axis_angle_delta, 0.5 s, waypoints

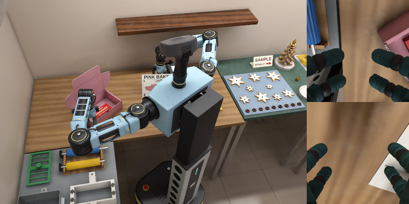R 409 -233 109, 1 -1 -100, -97 24 -1, 77, tips 19 -47 131, 19 46 131, -19 46 131, -19 -46 131. L 370 326 135, -1 0 -100, 87 -50 0, 28, tips 19 22 109, 19 -22 109, -19 -22 109, -19 22 109. Base. Camera -544 747 1351, 49 -48 -73, -68 -74 3

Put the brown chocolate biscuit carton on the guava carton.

right position: -0.1 -0.1 0.0; rotation: -0.96 -0.27 -0.03 0.1; gripper: 7.7; thumb: 0.0 0.0 0.0; index: 0.0 0.0 0.0; middle: 0.0 0.0 0.0; ring: 0.0 0.0 0.0
left position: -0.1 -0.1 0.1; rotation: -0.46 -0.89 0.02 0.1; gripper: 2.8; thumb: 0.0 0.0 0.0; index: 0.0 0.1 -0.1; middle: 0.0 0.0 -0.1; ring: 0.0 0.1 0.0
base: -3.5 -3.9 -13.1
